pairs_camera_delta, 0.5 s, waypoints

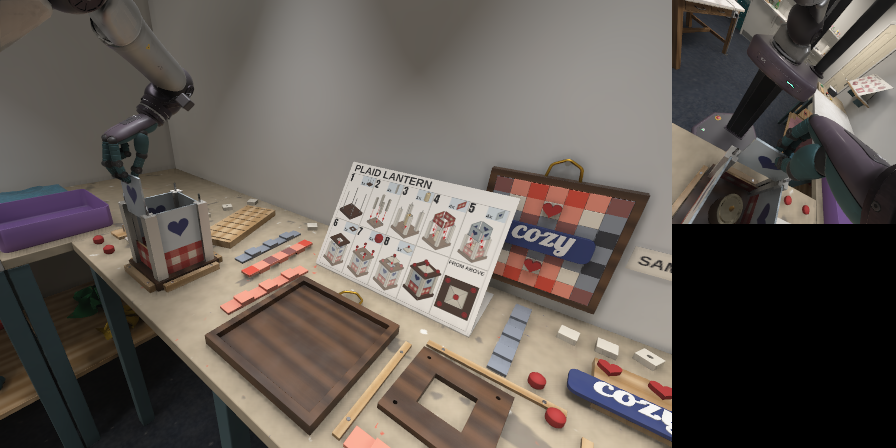R -453 -104 693, -12 94 31, -63 17 -76, 0, tips 15 41 125, 24 54 125, 7 55 125, -10 43 56, -22 42 51. Base. Camera 466, 4 -91 -41

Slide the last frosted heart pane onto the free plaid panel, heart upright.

position x=-2 y=+69 z=+31 rotation rx=+0.7 ry=-0.1 rz=+0.3 thumb thumb_x=+1 thumb_y=+13 thumb_z=-5 index index_x=-2 index_y=-6 index_z=-2 middle middle_x=-1 middle_y=-5 middle_z=-2 ring ring_x=+0 ring_y=+0 ring_z=+0 little little_x=+1 little_y=-1 little_z=+1 | base forward=+0 left=+0 turn_left=+0.0
